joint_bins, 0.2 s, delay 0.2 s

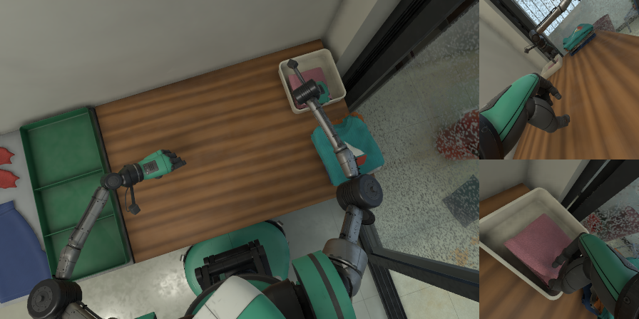R joints 57 46 -44 67 33 -89 92, 594 -451 52, 5 18 -98, 16 -97 -17, 18, tips 11 13 125, 19 47 125, 7 45 64, -10 42 57, -22 41 53. L joints 68 50 -77 92 129 -44 -76, 498 61 94, 9 -40 -91, -5 91 -41, 21, tips 15 -21 125, 15 -72 125, 6 -43 75, -10 -40 66, -22 -39 60. Torso joints 248. Base. Camera 284 -84 1164, 16 -6 -99, -32 -95 0

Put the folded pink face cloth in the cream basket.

129 127 126 129 125 124 129 18 131 142 127 126 138 128 128 128 135 128 126 135 128 127 133 128 128 128 128 128 128 128 58 128 128 128 128 128 128 128 128 128 128 128 128 128 128 128 128 128 128 128
